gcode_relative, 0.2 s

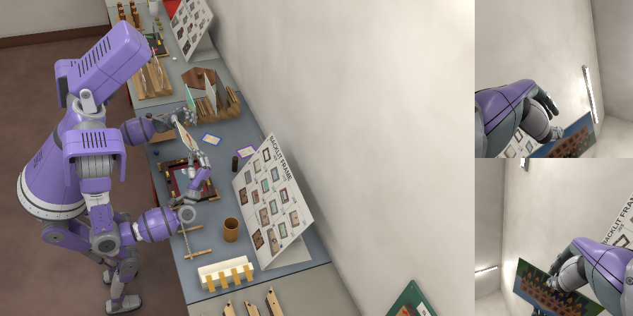R 392 -84 245, -4 94 35, 82 -17 55, 0, tips 16 42 124, 21 55 125, 4 52 125, -12 50 121. L 397 66 258, -3 -96 29, -77 -16 -62, 22, tips 15 -28 125, 21 -65 125, 4 -65 125, -13 -66 122. Base. Camera 150 -1142 1388, 25 63 -73, 95 -32 4

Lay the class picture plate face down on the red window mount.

T2 G91 G1 X-0.3 Y8.3 Z0.3
